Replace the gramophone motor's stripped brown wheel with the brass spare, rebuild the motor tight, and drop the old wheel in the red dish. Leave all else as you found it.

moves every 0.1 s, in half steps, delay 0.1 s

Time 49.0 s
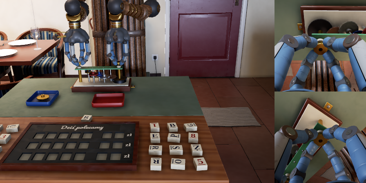C522 R422607628500600500523500597022t500479678i521500679m501521679r480500679e412551731 L475607626500600499428500431022t500521679i521500678m500480678r479500678e523550718

Rt500511495i484498491m500484491r516501492 Li478501487m500522487r523502487
L501498502500500500500
Rt500511494
Ri483499491
R501496502 L501496502
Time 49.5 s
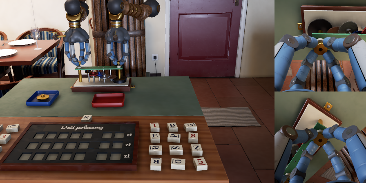C522 R422606628500600500523500597022t500479679i522499679m501521678r480500679e412551731 L475606626500600499428500431022t500521679i521500678m500480678r479500678e523550718

R501488502 L501486502
R493480504500510500500 L505478503500506500500
R474480504500540500500 L522476503500526500500
R456488506500568500500t500512494r516500491 L539482502500544500500
R444510508500586500500t500514493i480500489m499481489r519500489 L553500502500556500500
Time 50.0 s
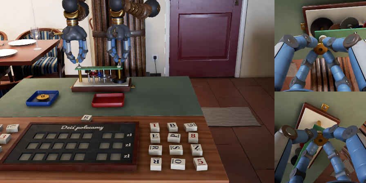C522 R418603628500600500543500590022t500479679i522499679m501521678r480500679e412551731 L478602626500600499419500441022t500521679i520500678m500480678r479500678e523550718

R437530508500592500500t500515492i478500487m499479488r521500488e511500507 L563522501500562500500
R439540507501592502500t500516491i476500486m499477487r522500487 L570540501500570500500
R443544506501592502500i476499486 L570550503500576500500
R449552506501594502500 L566558502500578500500
R456558506498596501500 L561566501500580500500
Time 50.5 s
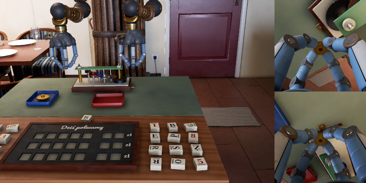C522 R402613629500600500597500526022t500479679i522499679m501520678r480500679e413551732 L495611626499600500400499501022t500521679i520500678m500480678r479500678e526551724

R464564505498596501500 L557570501497582499500
R472568505501594502500 L553572502497582499500
R480570504501594502500 L545574504500578500500
R484570503498594501500 L535572504500572500500
R490556503498564501500 L520556502498548501500
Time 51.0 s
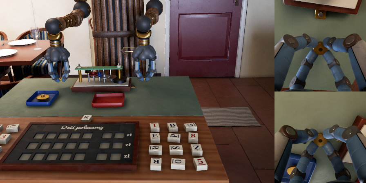C522 R393632630500600501580501440022t500479679i522499679m501520678r480500679e414551732 L509632626499600501428499569022t500521679i520500678m500480678r479500678e528551728

R497534503498524501500 L507536502497520499500
R501516502498504501500 L501516502
L499504503i479502487r523502486
hold
hold
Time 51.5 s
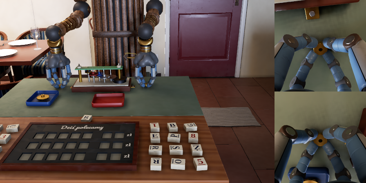C522 R392639630500600500566500425022t500479679i522499679m501520678r480500679e413551731 L511639626500600500439500579022t500521679i520500678m500480678r479500678e528551727

R501498502500498500500t500510495i485500493m499486493r514500493 L501500502500498500500t500490495i487501493m500513493r514502492
Rt500502499i497500499m500497499r502500499 Lt500498499i498500499m500502499r503500499
R501498502500500500500t500499500i501500500m500501500r499500500 L501500502500500500500t500501500i501500500m500499500r499500500
R501498502500502500500t500498500i501500500m500501500r499500500 L501500502500502500500t500502500i501500500m500499500r499500500
Rt500498499i502500499m500502499r498500499 Lt500502500i501500500m500499500r498501500
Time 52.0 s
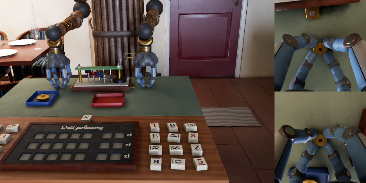C522 R393639630500600500567500426025t500477679i523500679m501522679r478500679e413551731 L511639626500600500439500579025t500522679i522500678m500478679r478499679e528551727

R500494500t500498499i502500499m500502499r498500499 L501496502t500503500i502500500m500498500r498501500
R500474500500494500500t500493499i507500499m500508499r491500499 L501474502500508500500t500508500i508500500m500492500r492501500
R501448502500486500500t500492500i509500500m500509500r490500500 L500448500500520500500t500509500i509500500m500490500r491500500
R501428504500476500500i507500501 L501426502500540500500t500506500m500492500
R501416502500466500500t500497501r496500501 L501416502500560500500r496500500
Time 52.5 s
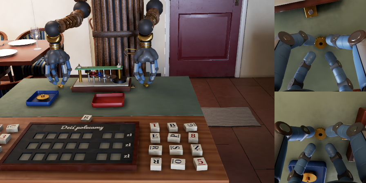C522 R393631630500600500572500430040t500470678i530500678m500530678r470500678e414551732 L511631626500600500448500586041t500531679i530500678m500471679r470500679e528551728

R501412502500460500500 L500412500500568500500
R501414502500460500500 L498414501500568500500
R500426500502466499500 L498424501502560499500
R500440500503472501500 L500440500502548499500
R500466500500484500500 L500464500502528499500
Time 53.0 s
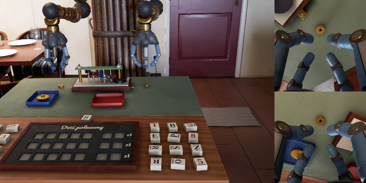C522 R392610630500600500591500458045t500468679i533500679m501532678r468500679e413551732 L511610626500600500505500600045t500532679i532500679m500468679r468500679e529551729

R501488502500494500500
L501498502500502500500
hold
hold
Lt500501500i501500501m500499500r499500501
Lt500511504i516500505m500489504r484500505
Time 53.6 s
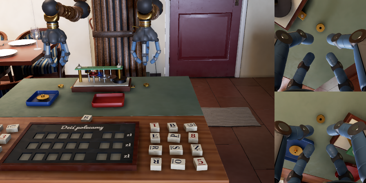C522 R393607630500600500593500463045t500468679i533500679m500532678r468500679e413551732 L511607626500600500513500599045t500532679i532500679m500468679r468500679e528551728

Lt500536507i551500507m500464507r449500507
Lt500562504i581500497m500439504r419500497
Lt500561497i589500481m500435497r411500481
Lt500542493m500453493
Lt500522494r468500483
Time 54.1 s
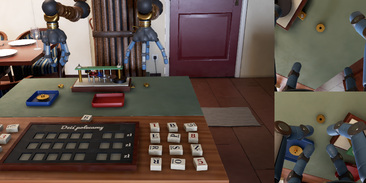C522 R393607630500600500593500463045t500468679i533500679m500532678r468500679e413551732 L511607626500600500513500599171t500597683i618500676m500406684r381500676e528551727

Lt500510497i516500489r486500490
Li512500490r489500491
Lt500500499r491500492
Rt500499500m500501501r499500500 Lt500499500r494500495
Rt500489504i517500505m500511504r483500505 Li503500497
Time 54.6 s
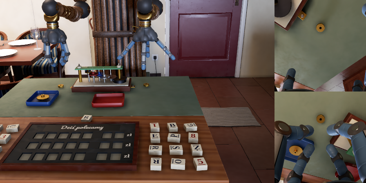C522 R393607630500600500593500463045t500468679i533500679m500532678r468500679e413551732 L511607626500600500513500599195t500611679i642500661m500391679r356500659e528551727

Rt500464507i551500507m500536507r449500507 Li503500497
Rt500442504i581500497m499561503r419500497 Li503500497
Rt500435496i588500480m499565497r412500481
Rt500456493m500547493 Li506500495
Rt500477494i532500483m500524494r468500483
